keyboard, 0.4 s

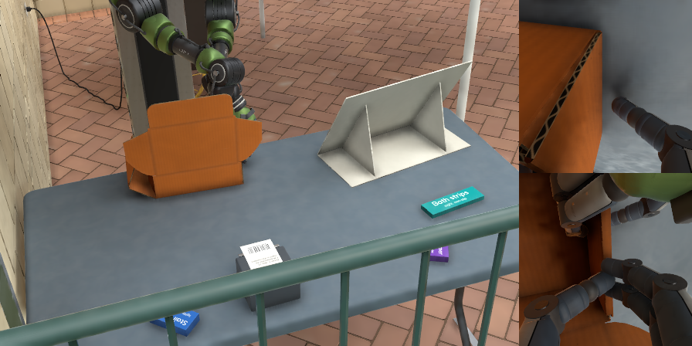R -127 1042 1651, 30 95 8, 92 -31 25, 0, tips 0 0 141, 12 5 144, -12 3 144. L -117 1115 1700, -9 89 -44, 98 17 14, 25, tips 0 15 144, 12 -29 145, -12 -26 147. Base. Camera 1876, -3 57 82, 100 5 0

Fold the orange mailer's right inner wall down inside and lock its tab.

R> thumb 0 -12 6 index 0 9 5 middle 0 9 5 L> r1 s1 z2 index 0 5 1 middle 0 6 0
